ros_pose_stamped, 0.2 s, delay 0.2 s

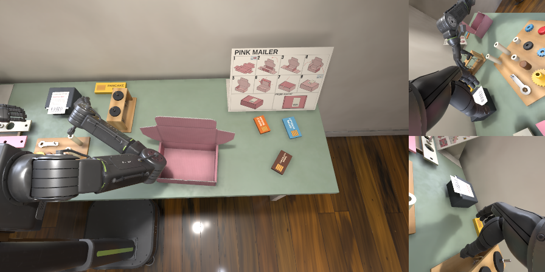R 442 -60 129, 22 -5 -97, 76 63 14, 74, tips 13 -4 105, 17 82 105, 4 82 106, -11 82 102, -23 83 89. L 378 190 191, 31 0 -95, -9 100 -2, 50, tips 12 -8 105, 17 -71 105, 3 -71 106, -10 -71 102, -23 -72 92. Base. Camera -64 -539 1042, 39 -1 -92, -2 -100 0
right_pose: {position: {x: 0.4418, y: -0.0600, z: 0.1293}, orientation: {x: 0.427, y: 0.897, z: 0.024, w: 0.113}}
right_gripper: {position: 0.0738}
right_thumb: {thumb_x: 0.0128, thumb_y: -0.0042, thumb_z: 0.1047}
right_index: {index_x: 0.0173, index_y: 0.0823, index_z: 0.1055}
right_middle: {middle_x: 0.0036, middle_y: 0.0821, middle_z: 0.1055}
right_ring: {ring_x: -0.0108, ring_y: 0.0825, ring_z: 0.1019}
right_little: {little_x: -0.0229, little_y: 0.0827, little_z: 0.0885}
left_pose: {position: {x: 0.3781, y: 0.1905, z: 0.1910}, orientation: {x: -0.045, y: 0.987, z: -0.005, w: 0.157}}
left_gripper: {position: 0.0500}
left_thumb: {thumb_x: 0.0124, thumb_y: -0.0083, thumb_z: 0.1046}
left_index: {index_x: 0.0172, index_y: -0.0708, index_z: 0.1054}
left_middle: {middle_x: 0.0033, middle_y: -0.0712, middle_z: 0.1057}
left_ring: {ring_x: -0.0104, ring_y: -0.0708, ring_z: 0.1021}
left_little: {little_x: -0.0234, little_y: -0.0724, little_z: 0.0922}
base: {forward: 0.0000, left: 0.0000, turn_left: 0.000}

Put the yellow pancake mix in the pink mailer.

right_pose: {position: {x: 0.5657, y: -0.0709, z: 0.1184}, orientation: {x: 0.617, y: 0.780, z: 0.036, w: 0.099}}
right_gripper: {position: 0.0742}
right_thumb: {thumb_x: 0.0131, thumb_y: -0.0045, thumb_z: 0.1047}
right_middle: {middle_x: 0.0036, middle_y: 0.0823, middle_z: 0.1055}
right_ring: {ring_x: -0.0108, ring_y: 0.0818, ring_z: 0.1019}
right_little: {little_x: -0.0231, little_y: 0.0834, little_z: 0.0885}
left_pose: {position: {x: 0.3782, y: 0.1904, z: 0.1908}, orientation: {x: -0.045, y: 0.987, z: -0.005, w: 0.156}}
left_gripper: {position: 0.0502}
left_thumb: {thumb_x: 0.0122, thumb_y: -0.0086, thumb_z: 0.1043}
left_index: {index_x: 0.0172, index_y: -0.0707, index_z: 0.1054}
left_middle: {middle_x: 0.0033, middle_y: -0.0713, middle_z: 0.1055}
left_ring: {ring_x: -0.0104, ring_y: -0.0711, ring_z: 0.1020}
left_little: {little_x: -0.0235, little_y: -0.0724, little_z: 0.0921}
